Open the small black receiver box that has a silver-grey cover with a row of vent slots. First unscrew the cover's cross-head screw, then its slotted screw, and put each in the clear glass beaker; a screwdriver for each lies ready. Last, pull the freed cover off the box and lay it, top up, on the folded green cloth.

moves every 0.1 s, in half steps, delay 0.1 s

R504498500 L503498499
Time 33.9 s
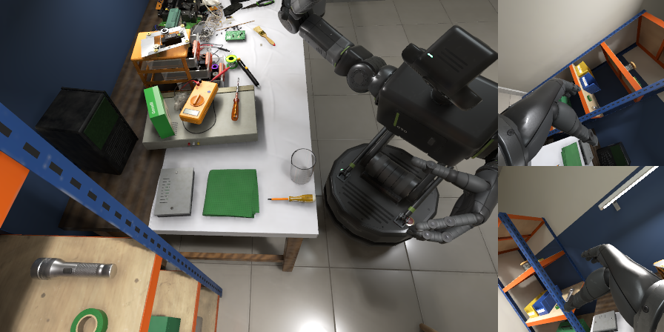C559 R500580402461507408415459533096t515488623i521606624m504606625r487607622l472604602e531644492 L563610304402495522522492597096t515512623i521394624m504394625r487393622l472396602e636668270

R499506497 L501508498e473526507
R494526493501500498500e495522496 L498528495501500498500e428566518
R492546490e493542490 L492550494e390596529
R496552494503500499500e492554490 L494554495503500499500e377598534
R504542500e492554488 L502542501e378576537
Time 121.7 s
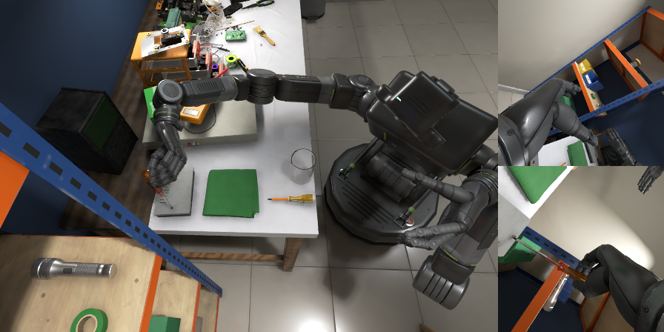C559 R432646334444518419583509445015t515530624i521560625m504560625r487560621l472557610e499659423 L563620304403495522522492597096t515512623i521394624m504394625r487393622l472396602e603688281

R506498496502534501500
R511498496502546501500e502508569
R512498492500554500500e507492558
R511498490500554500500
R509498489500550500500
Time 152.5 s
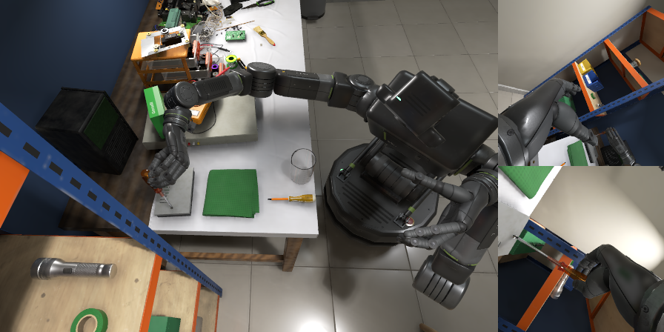C559 R432646334434518427575510434014t515530624i520560625m504560624r487559621l472557610e498661430 L563620304403495522522492597096t515512623i521394624m504394625r487393622l472396602e603688281

hold
hold
hold
hold
R503500499
R503496499502502501500
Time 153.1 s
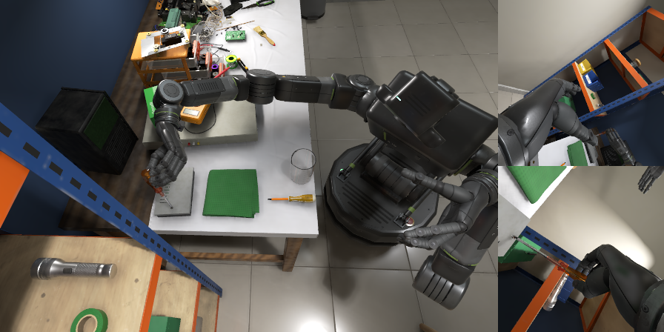C559 R432646334444518419583509444014t515530624i520560625m504560624r487559621l472557610e498659423 L563620304403495522522492597096t515512623i521394624m504394625r487393622l472396602e603688281

R503496497502516501500
R506496496500534500500
R511498496500546500500
R512498492500552500500
R511498490500554500500
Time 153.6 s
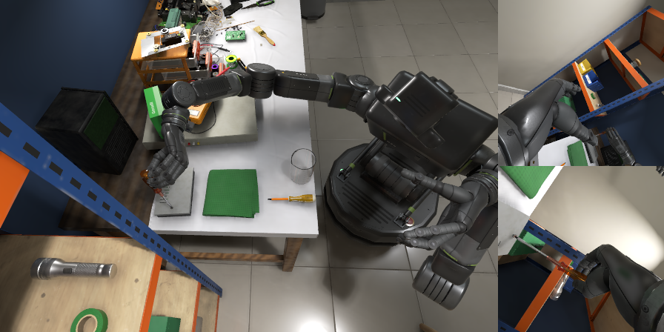C559 R431646334429519432570510429014t515530624i520560625m504560624r488559621l472557610e498660433 L563620304403495522522492597096t515512623i521394624m504394625r487393622l472396602e603688281

R509498489500550500500
R509498491500544500500
R506498492500542500500e516450490
R506498492498542499500e511462476
R504498491498544499500e504478462
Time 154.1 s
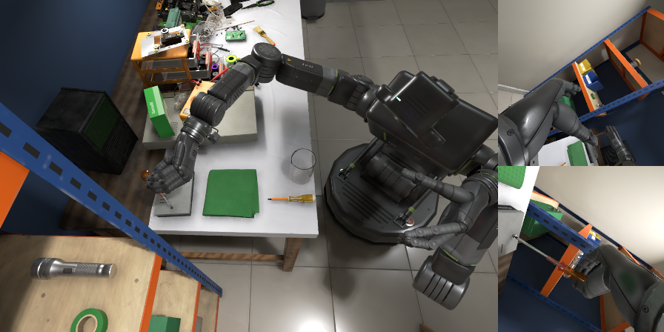C559 R432646333408519466536510407014t515530624i520560625m504560624r488559621l472557610e502648438 L563620304403495522522492597096t515512623i521394624m504394625r487393622l472396602e603688281

R503498488500550500500e503484446
R501498489500558500500e504484429
R501498489497560501500e507482413
R501496489497560501500r501493497e513482405
R501496494499542502500
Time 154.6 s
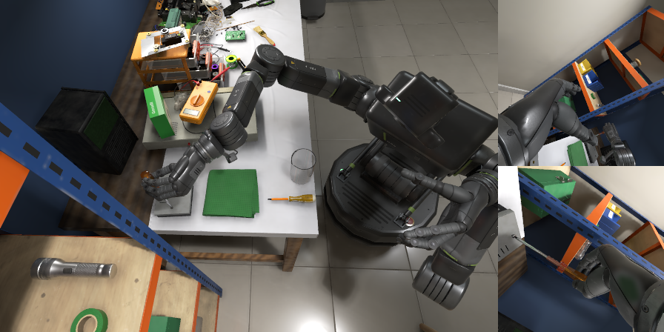C559 R432646332402519507495510401015t515530624i520560625m504560624r488559621l472557610e504642426 L563620304403495522522492597096t515512623i521394624m504394625r487393622l472396602e603688281

R503496497500520500500
R501500503
R501504503500498500500
R502506505500480500500
R504506511501458498500
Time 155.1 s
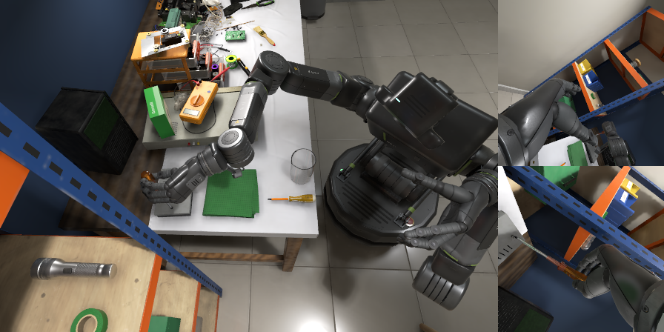C559 R432646331405518525477509403015t515530624i520560625m504560624r488559621l472557610e505641417 L563620304403495522522492597096t515512623i521394624m504394625r487393622l472396602e603687281

R502506514501444498500
R500506513501440498500
R499506511501444498500
R499506511501450498500e495526546
R499506511500454500500e490532531
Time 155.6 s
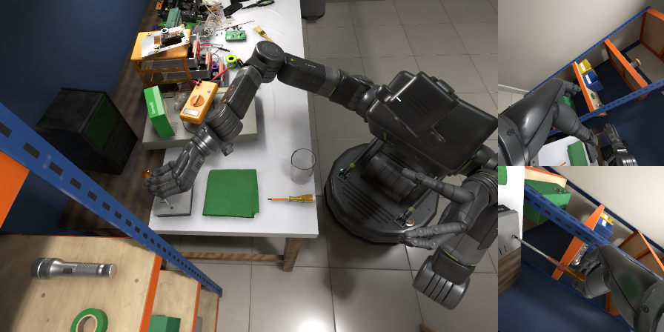C559 R432646332403518485517510402014t515530624i520560625m504560624r488559621l472557610e503644434 L563620304403495522522492597096t515512623i521394624m504394625r487393622l472396602e603688281

R498506510498458499500e484548517
R496504509500458500500e479562503
R496506509501456498500e479570488
R496504509501448498500e482564472
R495504511501444498500e485548451
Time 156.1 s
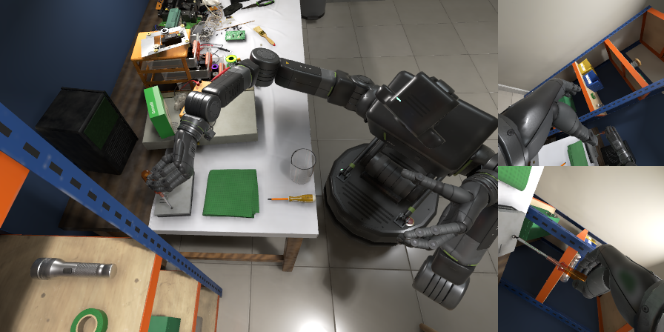C559 R432646333415518451551510414014t515530624i520560625m504560624r488559621l472557610e500655438 L563621304403495522522492597096t515512623i521394624m504394625r487393622l472396602e603688281

R496504509500444500500
R495504506499446502500
R498504504499462502500
R502504501500480500500
R504504502
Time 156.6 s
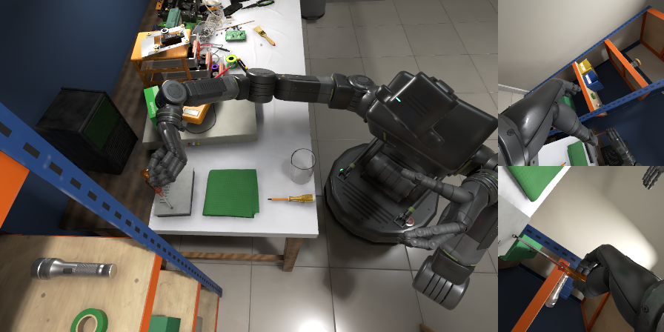C559 R431646334442518421581509443014t515530624i520560625m504560624r488559621l472557610e498660424 L563620304403495522522492597096t515512623i521394624m504394625r487393622l472396602e603688281

hold
Rt504543478r500494498
hold
R502500501
R503496499500506500500
R503496497502522501500
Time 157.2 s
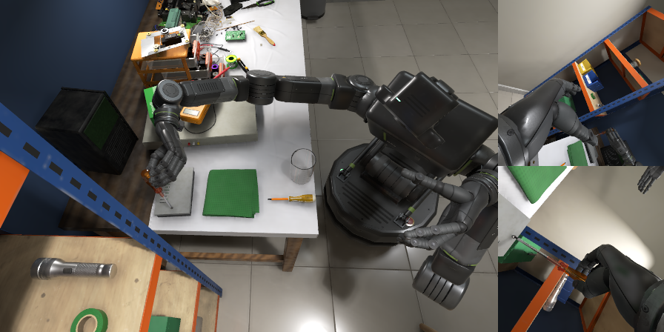C559 R432646334444518419583509445014t515530624i520560625m504560624r487559621l472557610e498659423 L563620304403495522522492597096t515512623i521394624m504394625r487393622l472396602e603688281

R508496497502536501500
R511496494500546500500
R512498492500554500500e505488551
R511498490500554500500
R509498489499550502500
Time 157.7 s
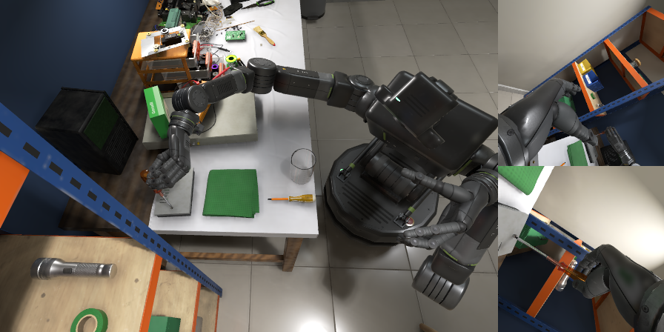C559 R432646333419519444558510419014t515530624i520560625m504560624r487559621l472557610e499659436 L563620304403495522522492597096t515512623i521394624m504394625r487393622l472396602e603688281

R507498490498546499500
R507498490498544499500
R506498492500546500500
R504498491500548500500
R502498490498554499500
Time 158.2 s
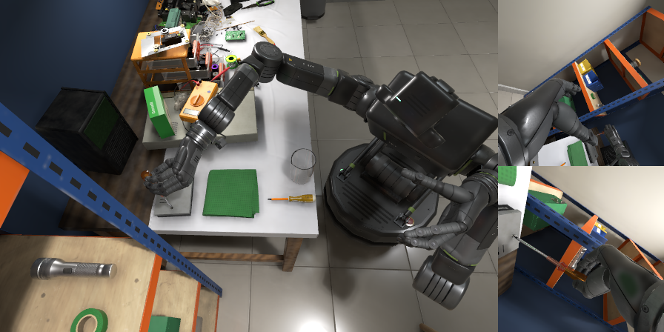C559 R432646332404519479523511403014t515530624i520560625m504560624r487559621l472557610e502647436 L563620304403495522522492597096t515512623i521394624m504394625r487393622l472396602e603688281

R501496489498558499500e503486420
R501496489499562502500
R501496489499552502500
R502496495499530502500
R502498501
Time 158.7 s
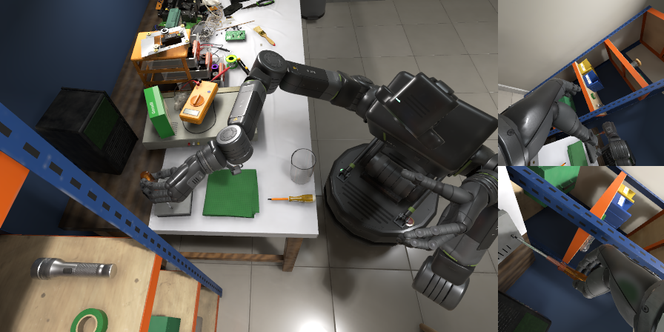C559 R432645331404518523478510403014t515530624i520560625m504560624r487559621l472557610e504642419 L563621304403495522522492597096t515512623i521394624m504394625r487393622l472396602e603688281

R503502503
R503506503500490500500
R504504506501468498500
R503504512501450498500
R502506514501440498500
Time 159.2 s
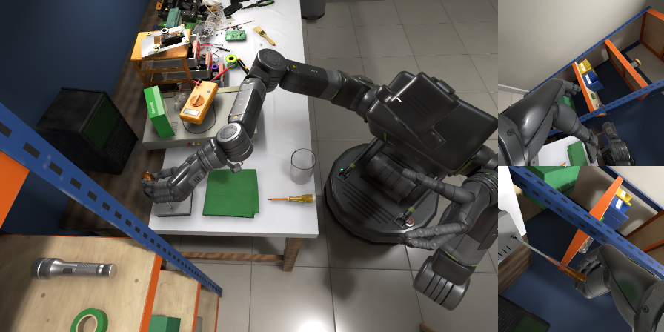C559 R432646331402518513489510401014t515530624i520560625m504560624r487559621l472557610e504642421 L563620304403495522522492597096t515512623i521394624m504394625r487393622l472396602e603688281

R500506513501442498500
R499506511501446498500e494526552
R498506510499452497500
R498506510499456497500
R497504512500458500500
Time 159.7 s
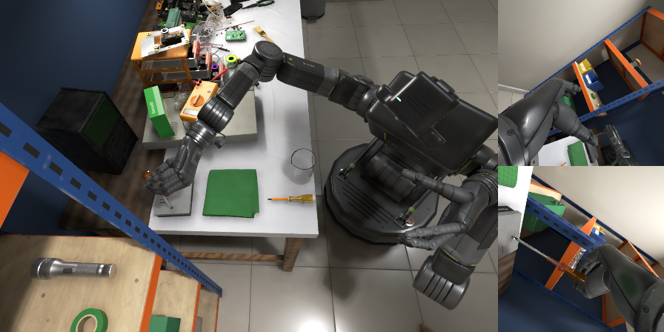C559 R432646332407519469533510406014t514530624i520560625m503560624r487559621l472557610e503647437 L563620304403495522522492597096t515512623i521394624m504394625r487393622l472396602e603688281

R498504510500456500500e480568495
R496504509501452498500e478570477
R493504510501444498500i499471485r501493497
R495504511500442500500
R496504509499446502500
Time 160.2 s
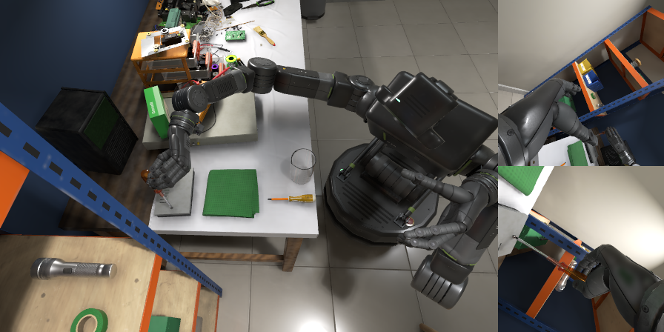C559 R432646334426519436566509426014t515530624i521560625m503560624r487559621l472557610e499659436 L563620304403495522522492597096t515512623i521394624m504394625r487393622l472396602e602688281

R498504505500456500500
R501504503500474500500
hold
hold
hold
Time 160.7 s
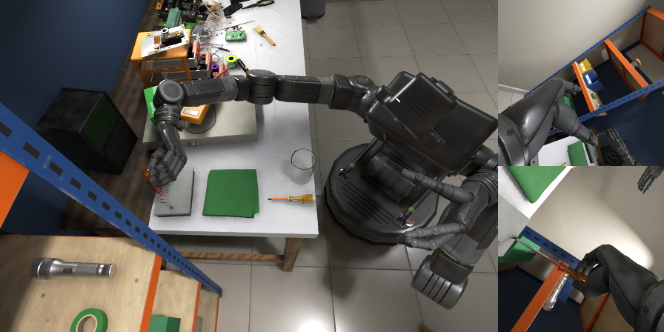C559 R432646334444518419583509444014t515530624i521560625m504560624r487559621l472557610e498660424 L563620304403495522522492597096t515512623i521394624m504394625r487393622l472396602e602688281

R501500498
R501498498502502501500
R503496497502516501500
R506496496502532501500
R511498496500546500500
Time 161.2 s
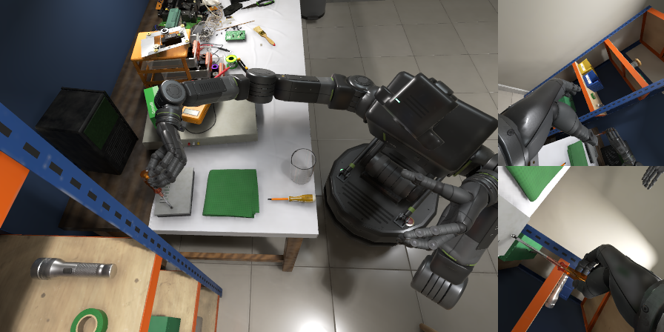C559 R431645334438519424579510439014t515530624i521560625m504560624r487559621l472557610e498660425 L563621304403495522522492597096t515512623i521394624m504394625r487393622l472396602e602688281

R512498492500554500500
R511498490500554500500
R509498489500550500500
R508498493500546500500
R508498493500542500500e517448492
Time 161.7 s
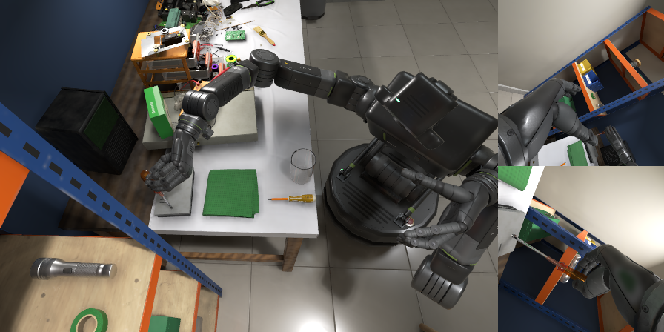C559 R432645333412519456546510412015t515530624i521559625m504560624r487559621l472557610e500654438 L563620304403495522522492597096t515512623i521394624m504394625r487393622l472396602e602688281

R506498492500542500500e511462476
R504498491500544500500e504478462
R502498490500550500500e503482446
R501498489497558501500e503486431
R501498487497560501500
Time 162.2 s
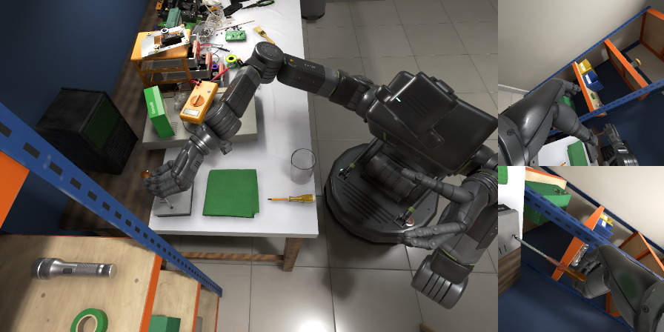C559 R432645332402519492510510401015t515530624i522559625m504560624r487559621l472557610e503645433 L563620304403495522522492597096t515512623i521394624m504394625r487393622l472396602e602688281

R501496489499560502500
R501496494500542500500
hold
R501500503
R503504503500498500500
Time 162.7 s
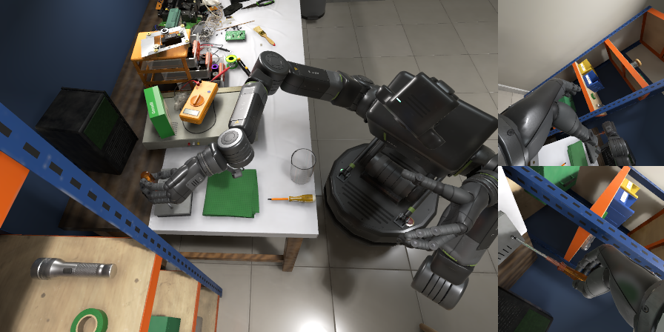C559 R432645331405519525476509403015t515530624i522559625m504560624r487559621l472557610e505641417 L563620304403495522522492597096t515512623i521394624m504394625r487393622l472396602e602688281

R504506506500480500500
R503506508500458500500
R500506513501442498500
R500506513501438498500
R500506513501444498500e492526560
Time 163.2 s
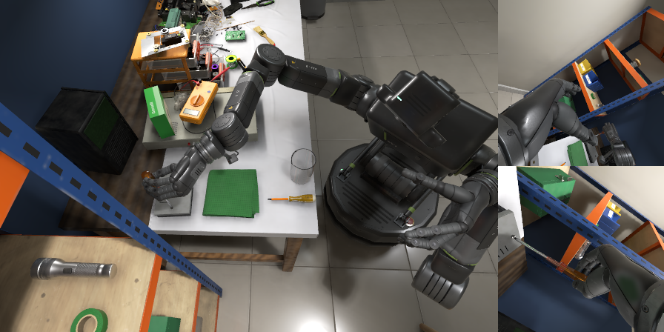C559 R432646332402518498504510401015t515530624i522560625m504560624r487559621l472557610e504643428 L563620304403495522522492597096t515512623i521394624m504394625r487393622l472396602e603688281

R499506511501452498500e494528543
R498506510501456498500
R498506510500456500500
R498504510500456500500e478562505
R495506511500454500500e477574487
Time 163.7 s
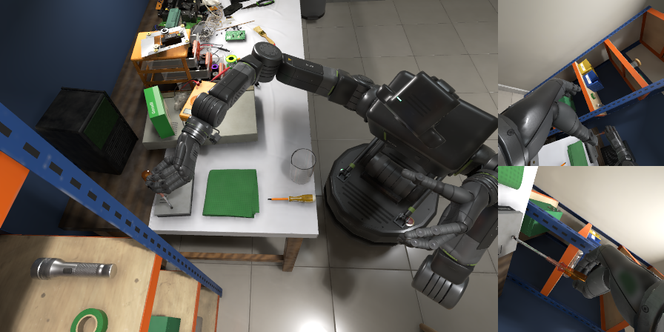C559 R432646333410518460542510410015t515530624i521560625m504560624r487559621l472557610e502649439 L563620304403495522522492597096t515512623i521394624m504394625r487393622l472396602e603688281

R495506511501448498500e479568469
R495504511501444498500
R494504508500444500500
R495504506499448502500
R498504504499464502500
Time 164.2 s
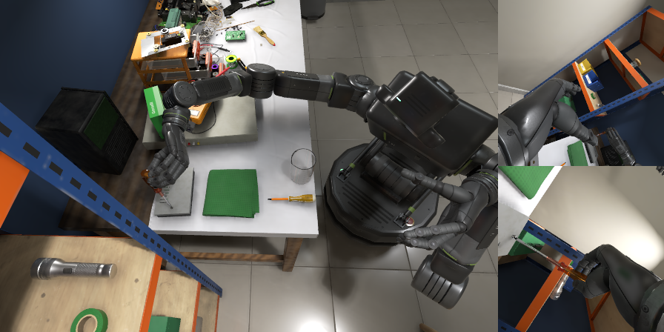C559 R432645334435519426576509435015t515530624i521560625m504560624r487559621l472557610e498661431 L563620304403495522522492597096t515512623i521394624m504394625r487393622l472396602e602688281

R502504501500482500500
R504504502t506543478
hold
hold
R501500498
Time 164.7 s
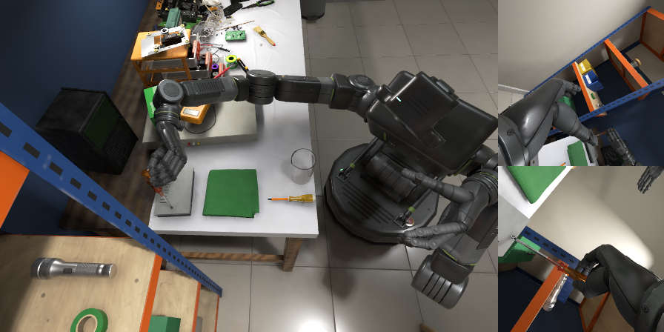C559 R432645334444518419583509444015t515530624i521559625m504560624r487559621l472557610e498660423 L563620304403495522522492597096t515512623i521394624m504394625r487393622l472396602e602688281

R501498498502502501500
R503496497502516501500
R506496496502534501500
R511498496500546500500
R512498492500554500500e504494554
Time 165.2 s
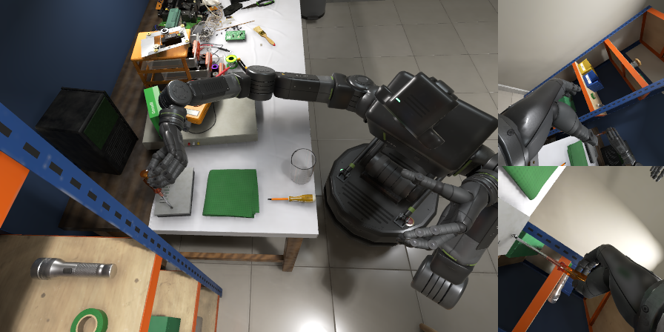C559 R431645334432519429573510433015t516530624i522560625m504560624r487559621l472557610e498660429 L563620304403495522522492597096t515512623i521394624m504394625r487393622l472396602e602688281

R511498490500554500500e510474540
R509498489499552502500e511458520
R507498490498548499500e515448505
R507498490498546499500
R506500492500546500500
